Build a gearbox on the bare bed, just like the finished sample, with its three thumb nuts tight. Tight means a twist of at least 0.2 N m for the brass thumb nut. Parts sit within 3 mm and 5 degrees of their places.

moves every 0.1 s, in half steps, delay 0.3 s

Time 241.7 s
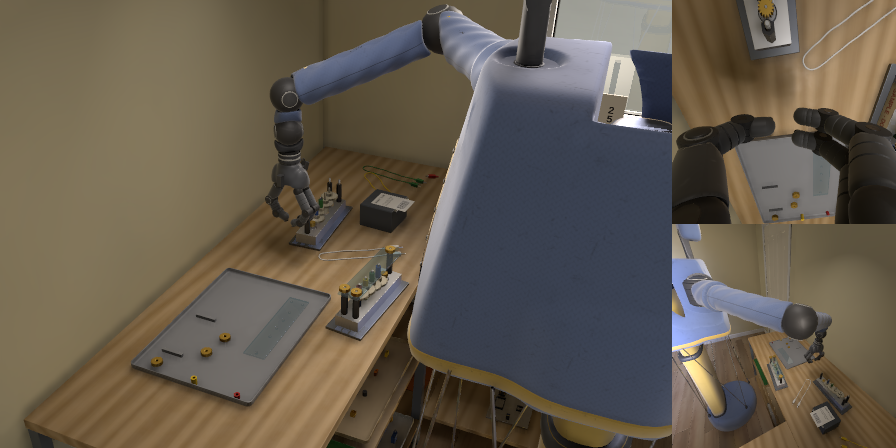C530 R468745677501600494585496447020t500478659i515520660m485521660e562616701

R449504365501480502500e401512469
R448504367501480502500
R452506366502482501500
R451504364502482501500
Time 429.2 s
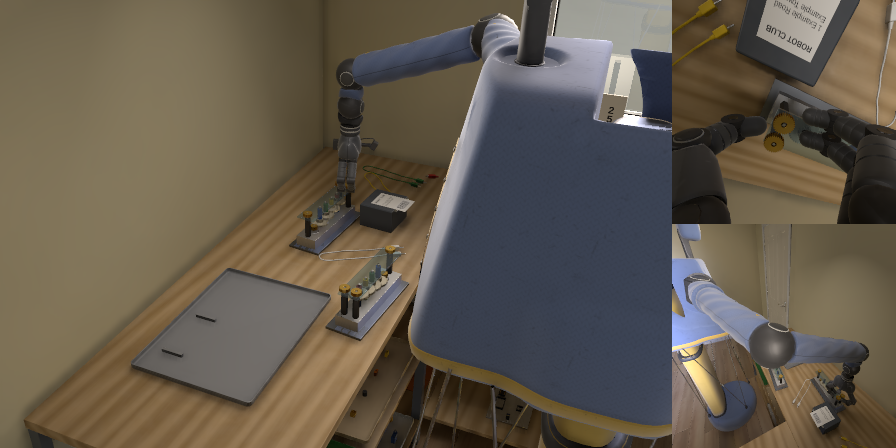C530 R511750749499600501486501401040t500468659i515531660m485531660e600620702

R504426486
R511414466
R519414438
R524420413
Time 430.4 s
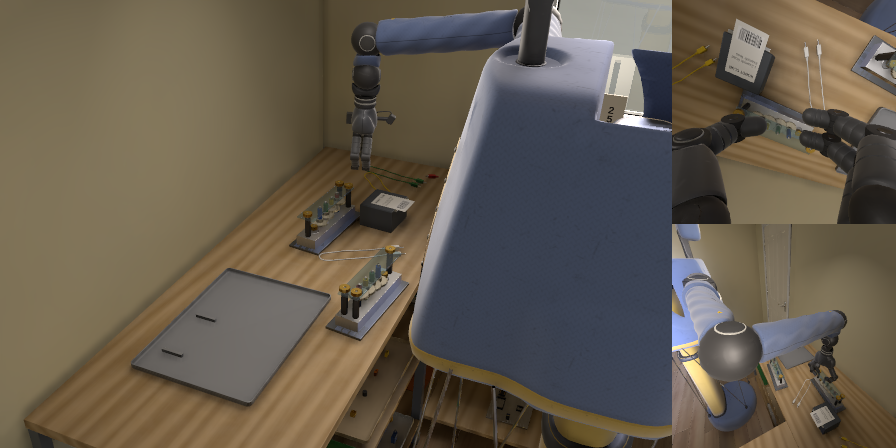C530 R520716718499600502486501401040t500468659i515531660m485531660e624612698

hold
hold
R501496498
hold
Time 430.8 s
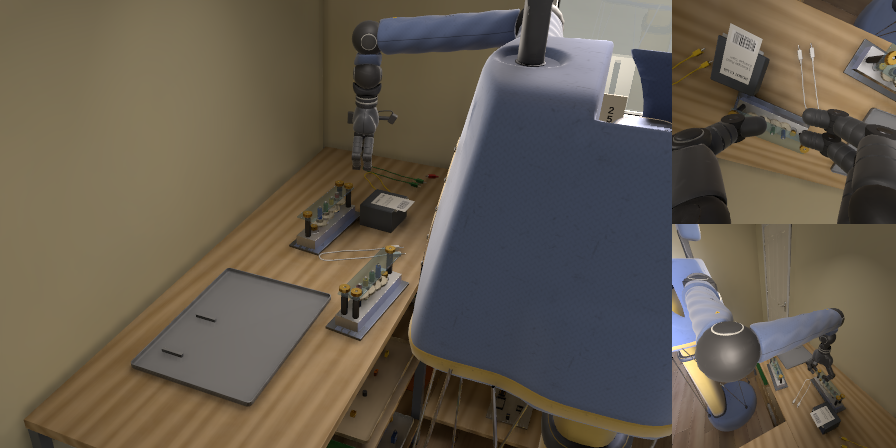C530 R520715716499600500486500401040t500468659i515531660m485531660e625612698

hold
hold
hold
hold
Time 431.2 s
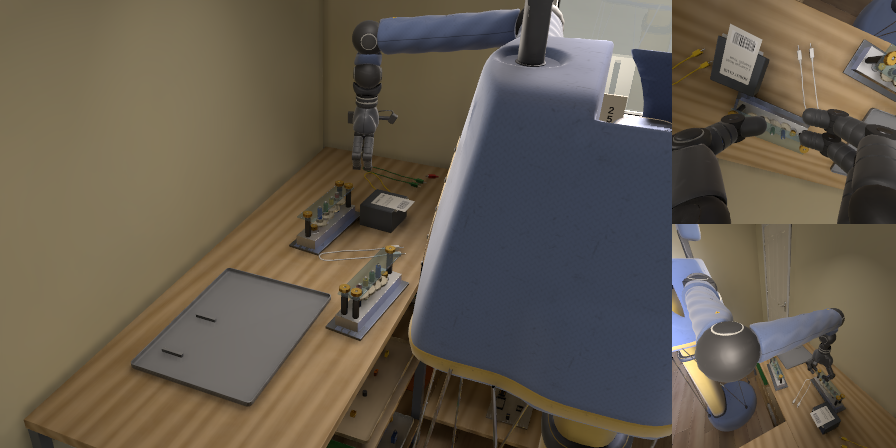C530 R520715716500600500486500401040t500468659i515531660m485531660e625612698

hold
hold
hold
hold
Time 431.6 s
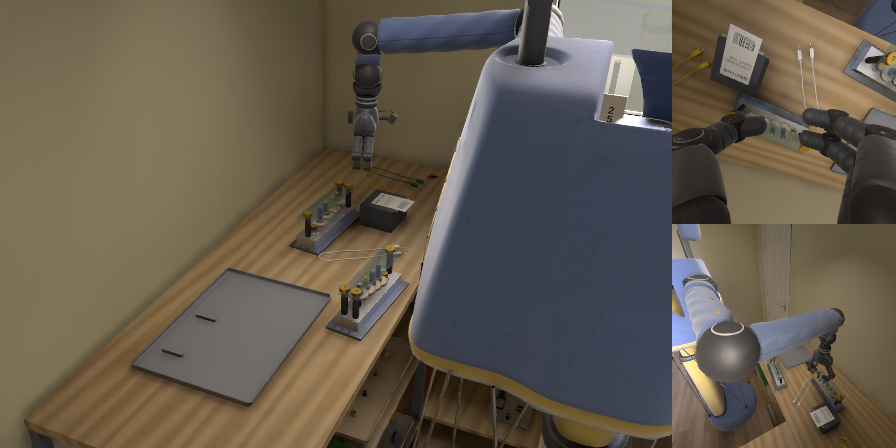C530 R520715716500600500486500401040t500468659i515531660m485531660e625612698

done
